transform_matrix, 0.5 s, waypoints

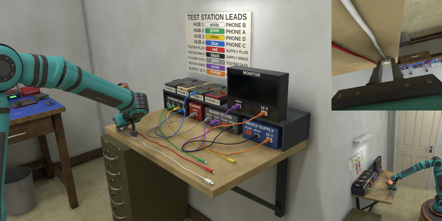R 723 283 17, 6 77 -64, -100 8 0, 24. Camera 67 -878 535, 59 74 -33, 77 -64 -7
matrix: -0.053 -0.997 0.057 0.723 -0.638 0.077 0.766 0.283 -0.768 0.004 -0.640 0.017; gripper: 0.024

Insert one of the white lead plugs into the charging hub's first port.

matrix: -0.076 -0.994 0.082 0.724 -0.636 0.112 0.763 0.284 -0.768 0.006 -0.641 0.027; gripper: 0.000
